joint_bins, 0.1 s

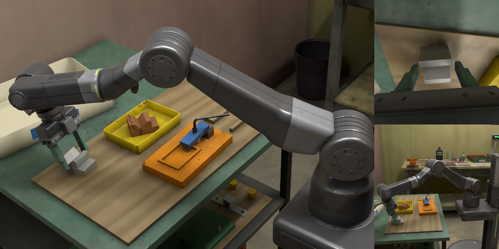R joints -28 68 31 5 97 19, 668 278 45, -29 -5 -96, 17 -99 0, 70. Torso joints 405. Base. Camera -311 938 939, 54 -61 -58, -78 -62 -7

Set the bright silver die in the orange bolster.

128 129 128 128 127 128 69 128 128 128 128
